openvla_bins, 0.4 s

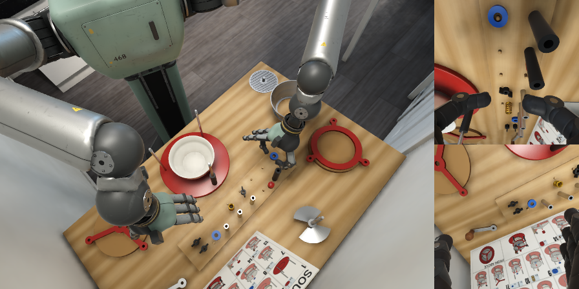R -118 179 579, 8 43 90, 92 -37 10, 126, tips 0 -75 145, 23 74 147, 0 74 147, -23 74 147. L 173 44 804, -19 60 77, 65 67 -36, 32, tips 0 26 129, 23 -102 130, 0 -24 131, -23 -102 129. Base. Camera 873, -7 -43 -90

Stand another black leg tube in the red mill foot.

128 128 128 128 128 128 255 128 128 128 128 128 128 128 128 128 128 128 128 174 122 130 137 149 147 65 128 128 128 128 128 128 128 128 128 128 128 128 128 128 128
